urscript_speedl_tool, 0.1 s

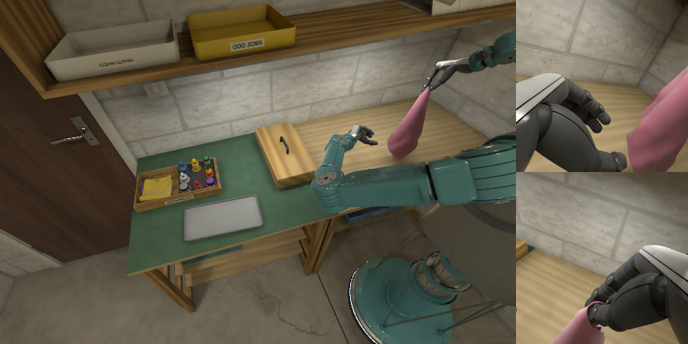R 607 482 811, -44 89 -13, -28 0 96, 0, tips 16 41 125, 22 50 126, 4 46 124. L 439 655 748, 92 40 1, 1 2 -100, 38, tips 15 -20 125, 21 -73 125, 4 -73 126. Base. Camera 1609, -4 75 66, 100 6 0

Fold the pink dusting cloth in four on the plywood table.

speedl(in_tool([0.009, -0.003, -0.037, -0.05, -0.06, 0.10]), a=5) # right
rq_move(255) # right
set_thumb([0.000, 0.000, 0.000]) # right
set_index([0.000, 0.000, 0.000]) # right
set_middle([0.000, 0.000, 0.000]) # right
speedl(in_tool([-0.029, 0.011, 0.010, 0.14, 0.22, -0.03]), a=5) # left
rq_move(155) # left
set_thumb([0.000, 0.000, 0.000]) # left
set_index([0.000, 0.000, 0.000]) # left
set_middle([0.000, 0.000, 0.000]) # left
set_base([0.000, 0.000, 0.00])
